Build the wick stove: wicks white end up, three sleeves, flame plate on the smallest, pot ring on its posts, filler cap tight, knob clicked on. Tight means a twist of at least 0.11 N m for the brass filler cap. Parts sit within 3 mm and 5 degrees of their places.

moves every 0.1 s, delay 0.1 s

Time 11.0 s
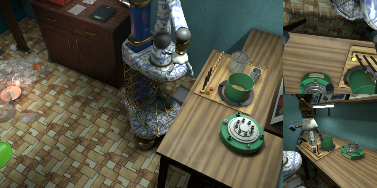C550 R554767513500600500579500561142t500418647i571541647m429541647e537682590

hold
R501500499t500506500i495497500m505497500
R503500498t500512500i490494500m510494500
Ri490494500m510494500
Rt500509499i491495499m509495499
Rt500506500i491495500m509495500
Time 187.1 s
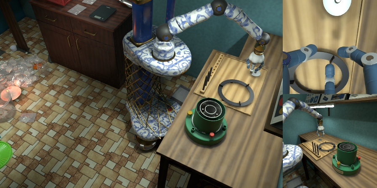C550 R686808560507600499547496412036t500468647i521512647m480512647e612707583

R535522537t500503498i495497498m505497498
R529524531500500498500t500507497i488493495m511493495
R521523522t500502499i499499499m501499499
R512520512t500509498i493496497m506496497
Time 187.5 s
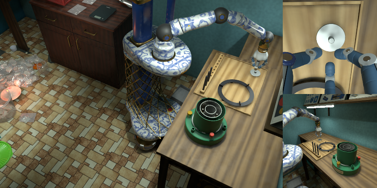C550 R699818575508600499547495412019t500478645i513507644m487508644e619724588

R505514504t500512496i490494494m511494494
Rt500514494i485491491m515491491
Rt500496502i506503503m494503503
Rt500491505i511508506m488507506
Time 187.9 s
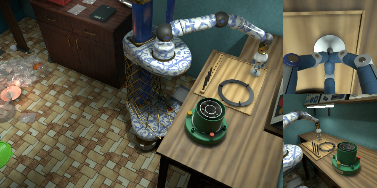C550 R701823577509600499547495412000t500490641i506502640m494502640e621731588

R500500500i511508506
Rt500496502
hold
R500502499
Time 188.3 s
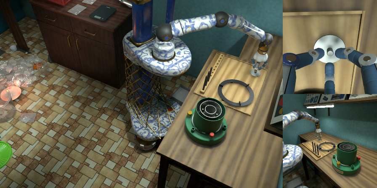C550 R702823577509600499547495412023t500480647i517510646m483509646e621731588

R500508498
R501512498
R501512498
R500510499t500505500i496498500m504498500
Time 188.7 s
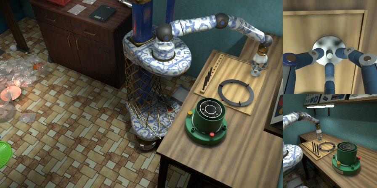C550 R702827577509600499547495412024t500480647i517510646m482510646e621733588

R500506499
R500504500t500505500i496498500
Rt500505500i496497500m504498500
Rt500505500i496497500m504498500
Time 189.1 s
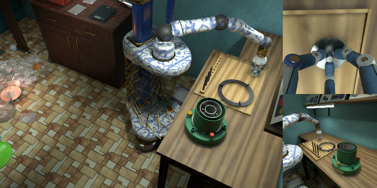C550 R702829576509600499547495412015t500485646i514508647m486508646e622735587

Rt500505500i496497500m504498500
Rt500499500i495497500m500501500
Rt500506497i492496496m508496496
Rt500512493i484491489m516491490
Rt500518490i479488484m522487485
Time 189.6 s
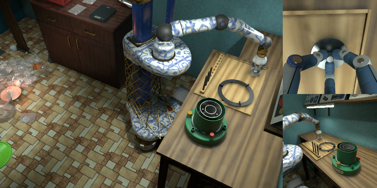C550 R702829577509600499547495412010t500487647i511506648m487507647e622735587

Rt500514492i483490488m518490488
hold
R500499499t500514492i482490488m518490488
R500496499
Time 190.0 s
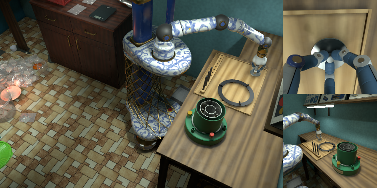C550 R702829576509600499547495412008t500489646i510506646m489506646e622736587

R498490498
R492479492t500515492i481489487m519489488
R484469484i480489486m519488487
R473467473m520488487
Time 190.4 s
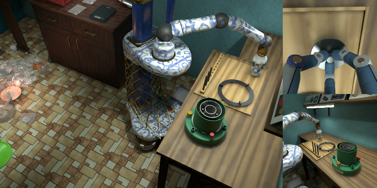C550 R701825575509600499547495412008t500489646i510506646m489506646e621731587

R465470464
R461474459
R460477458e480462486
R460478457e480467485
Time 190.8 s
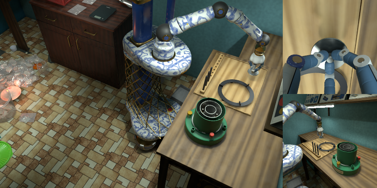C550 R687812561510600500547495412008t500489646i510505646m489506646e613710583

R460478457e479470483
R459479457e479472482
R459480457
R459481456
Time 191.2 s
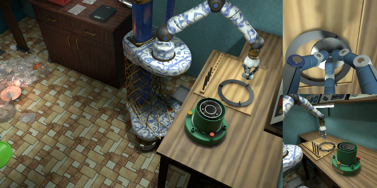C550 R670803543510600500547495412008t500489646i510505646m489506646e604696576

R459482456
R459483456
R459484456
R459483456
